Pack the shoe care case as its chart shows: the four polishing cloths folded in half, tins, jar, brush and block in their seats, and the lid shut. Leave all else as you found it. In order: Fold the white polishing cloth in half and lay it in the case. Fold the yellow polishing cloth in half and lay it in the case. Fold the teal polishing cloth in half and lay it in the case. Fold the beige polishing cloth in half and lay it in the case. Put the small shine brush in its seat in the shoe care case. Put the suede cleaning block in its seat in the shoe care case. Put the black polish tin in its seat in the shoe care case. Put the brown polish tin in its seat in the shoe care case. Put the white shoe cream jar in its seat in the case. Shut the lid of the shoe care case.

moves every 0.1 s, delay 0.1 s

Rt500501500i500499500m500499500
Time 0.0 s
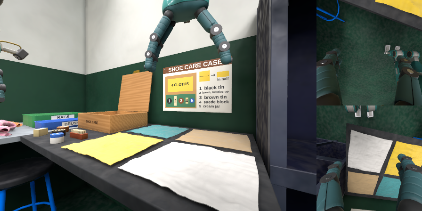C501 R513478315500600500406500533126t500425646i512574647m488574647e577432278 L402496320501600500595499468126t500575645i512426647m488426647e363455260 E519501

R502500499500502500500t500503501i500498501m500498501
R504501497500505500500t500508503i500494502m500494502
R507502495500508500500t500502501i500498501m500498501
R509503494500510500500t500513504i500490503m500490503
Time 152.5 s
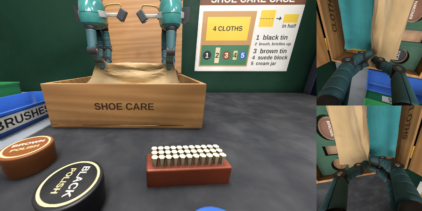C517 R508499349500598520501480598000t500491642i512509644m488504645e574438304 L461500349501598520499520402000t500510642i512502645m488499641e397452297 E500517

R500511519504500500500 L499511518504500500500
R500511518504500500500 L500511518504500500500
R501511518504500500500 L499512517504500500500
R501512518504500500500 L500513516504500500500e502502502
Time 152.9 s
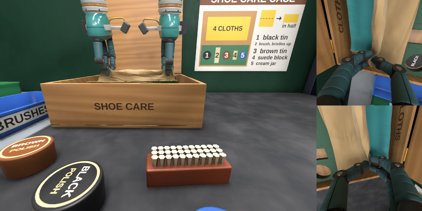C517 R508504358501597525501475597000t500491642i512509645m488504645e571441305 L461505357500597525498525403000t500510642i512502645m488499641e399455298 E500517

R500513517504500500500 L499514516504500500500e504503502
R501515516504500500500 L499514515504500500500e503508503
R501516514503500500500 L499516514504500500500
R500516512503500500500e497508502 L499517513503500500500
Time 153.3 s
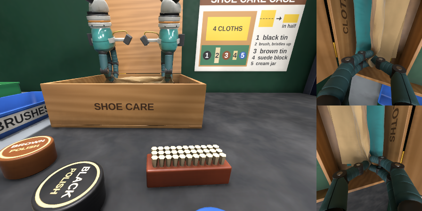C517 R508510365501595530501470595000t500491642i512509645m488504645e569445307 L461511364501595530499530405000t500510643i512502645m488499641e401457300 E500517

R500513512503500501500e497506502 L499514512503500500500
R501512509502500501500e498506502 L500511509
R501509506502500500500 L500509506501500500500
R500505503 L499505503
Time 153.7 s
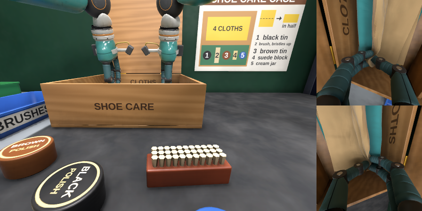C517 R508516370500594534501466594000t500491642i512509645m488504645e568449308 L461517369501594533498533406000t500510643i512502645m488499641e402461301 E500517

hold
hold
R501499500
Lt500479488i500520488m500508496
L500500500501500500500t500482491i500518490m500505498
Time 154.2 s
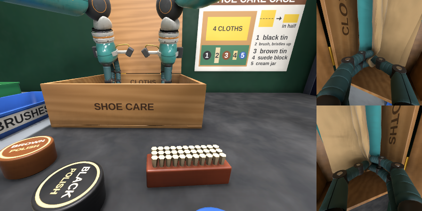C517 R508517370500594534501466594000t500491642i512509645m488504645e567450308 L461518369501594534499534406000t500510643i512502645m488499641e402461301 E500517

Lt500484492i500516491m500504498
R501499501501500500500t500517492i500486494m500485492 L500500500501500501500t500488495i500509494m500501500
R501499501502500500500t500503500i500498499m500500498 L500499501502500501500t500498500i500495499m500493503
R501499501t500493503i500506501m500510501 L500499501502500500500t500505502i500484501m500487505
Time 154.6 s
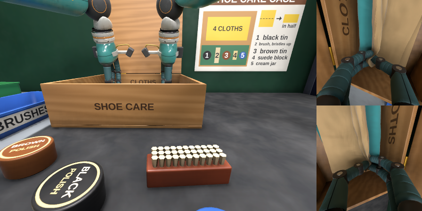C517 R508517371500594535501465594000t500491642i512509645m488505645e568450308 L461518369500594535498535406000t500510643i512501645m488498642e402461301 E500517

R500498502502500500500t500490503i500508501m500512501 L499499502502499500500t500507502i500484501m500488504
R500497505503500500500t500489503i500509502m500513502 L500497505503500500500t500509502i500484501m500489502
R499495507503500500500t500494502i500505501m500507501 L501495507503500500500i500492501m500494501
R500493506502500500500t500498500m500502500 L501493507502500500500t500503501
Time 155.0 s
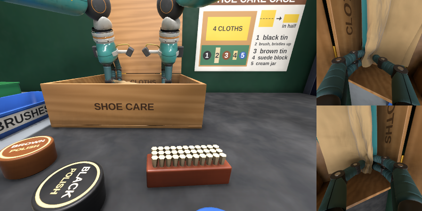C517 R508516372501592539501461592018t500482645i512517646m488517647e568449308 L461517371500592539499539408016t500517645i512483646m488484646e402461301 E500517

R499492503502500500500 L501492505502500500500
R500490501 L500490502i500501500
R500488500 L500488500
R500488499499500500500 L500487499
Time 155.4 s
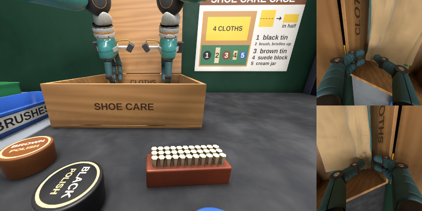C517 R508512374501591541501459591020t500481645i512518647m488518647e568448308 L461513373500591541499541409020t500519646i512482647m488482647e403460301 E500517

R500489499 L500488499499500500500
R500489498499500500500 L500489498498500500500
R500489497498500500500 L500489497
R500490497 L500489497499500500500
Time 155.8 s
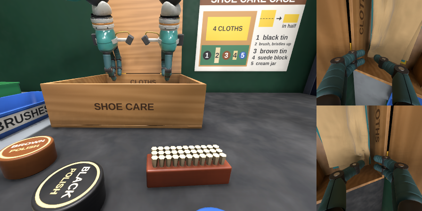C517 R508507373501592539501461592020t500481645i512518647m488518647e568446307 L461508372500592539499539408020t500519646i512482647m488482647e403457301 E500517

R500491497499500500500 L500490496499500500500
R500493497 L500493497499500500500
R500495497499500500500e500494498 L500495497499500500500i500499500
hold
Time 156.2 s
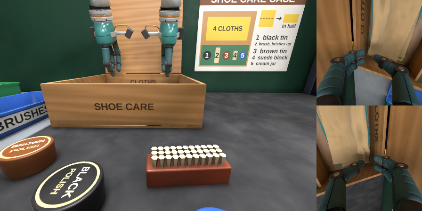C517 R508503371501593538501462593020t500481645i512518647m488518647e568444307 L461504371500592538499538408020t500519646i512482647m488482647e403455301 E500517

R500499500
hold
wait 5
R499500500
hold
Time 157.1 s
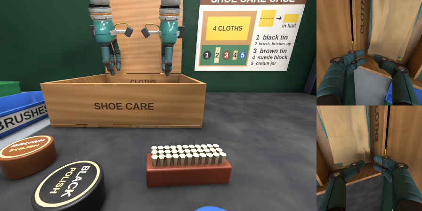C517 R508502371501593537501463593020t500481645i512518647m488518647e568442306 L461503370500593538499538407020t500519646i512482647m488482647e403455301 E500517

R500500500
hold
R502497497499500500500t500499500i500501500m500501500 L501496498499500500500t500501500m500499500
R506491493498500500500 L502490494497500500500
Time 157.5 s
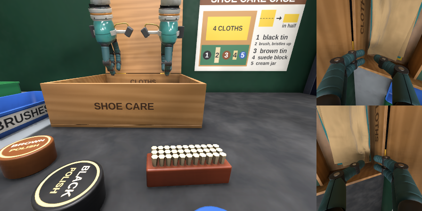C517 R508502371501593537501463593020t500481645i512518647m488518647e568442306 L461503370500593538499538407020t500519646i512482647m488482647e403455301 E500517

R511484487496500500500t500497500i500503500m500503500 L504483489495500500500t500502500i500498500m500497500
R515478482494500500500 L507478484494500500500
R519477479493500500500t500496500i500504500m500504500 L509479481493500499500t500503500i500496500m500496500
R523481476492500500500 L511484479492500499500
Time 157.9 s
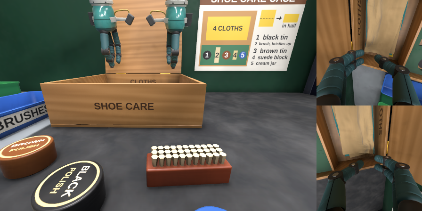C517 R513495364500595531501469595025t500478645i512521647m488520647e573439304 L464495364500595531499531405024t500521646i512480647m488480647e404452301 E500517

R525487475493500500500t500496500i500505500m500505500 L512491478492500500500t500503500i500497500m500497500
R526491474494500500500e527491487 L514496477494500500500
R527493473495500500500t500495500i500505500m500505500e527491486 L516499477495500500500t500503500i500497500m500497500
R528495474495500500500 L518500477496499500500i500498500m500498500
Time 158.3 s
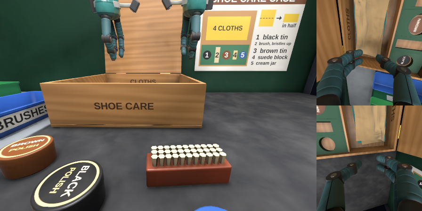C517 R525489352500598521501479598034t500474645i512525647m488525647e584435299 L469492354501598521499521402030t500524646i512477647m488477647e406449301 E500517

R529496474495500500500t500495500i500504500m500504500 L520501477496499500500t500503500i500497500m500497500
R530496474495501500500m500503500 L521502476495500500500
R531495474496501500500t500496500i500504500m500504500 L522501477495500500500t500503500i500497500m500498500
R532496473496500499500 L524501477496499500500i500498500
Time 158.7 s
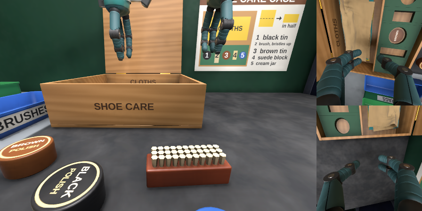C517 R537488341500599515502485599043t500469645i512529647m488529647e598434292 L478492343500599514500514401036t500527646i512474647m488474647e410448303 E500517

R533497473495500499500t500496500i500505500m500505500 L526501476496499500500t500502500i500498500m500497500e516496505
R533498474495500500500 L526502476495499499500m500498500e517496505
R535498474495500500500t500495500i500505500m500505500 L528503476495499499500t500502500i500497500m500497500
R536498473495500500500 L530504476496500500500i500498500
